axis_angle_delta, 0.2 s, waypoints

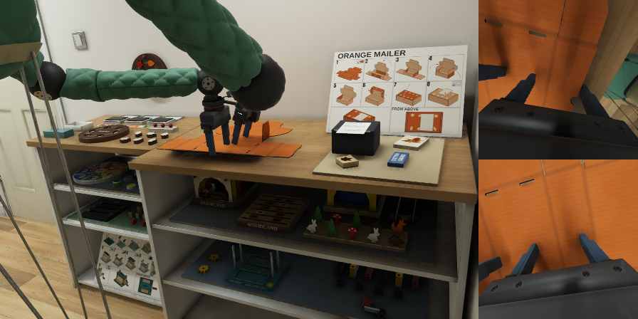R 859 -77 17, -2 34 -94, 100 7 0, 80. L 701 -94 35, 4 0 -100, -100 -7 -4, 85. Base. Camera -277 -783 400, 80 51 -33, 50 -86 -9

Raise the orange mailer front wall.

right position: -0.3 0.0 -1.0; rotation: -0.54 0.84 0.02 0.2; gripper: 8.0
left position: 1.0 0.0 1.6; rotation: -0.07 -0.99 0.11 0.5; gripper: 8.4
base: 0.0 0.0 0.0
